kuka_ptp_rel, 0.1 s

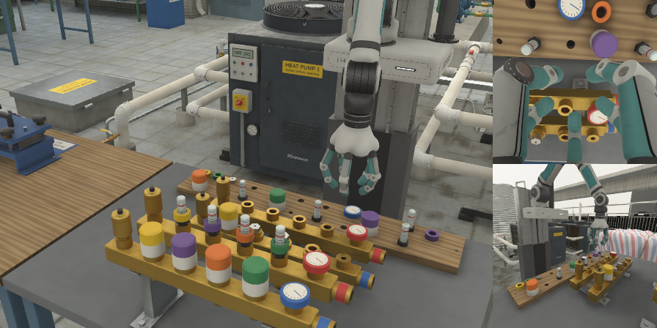R joints -14 39 109 0 32 -25, 547 120 162, 0 0 -100, 78 63 0, 53, tips 0 -35 146, 33 -11 147, 20 28 147, -21 28 146, -33 -10 146. Torso joints 868. Base. Camera 1520 390 712, -78 -43 -45, -49 87 0

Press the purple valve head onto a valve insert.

PTP_REL {A1 -1.68, A2 0.73, A3 0.96, A4 0.21, A5 -1.83, A6 2.17}
GRIP(53.1)
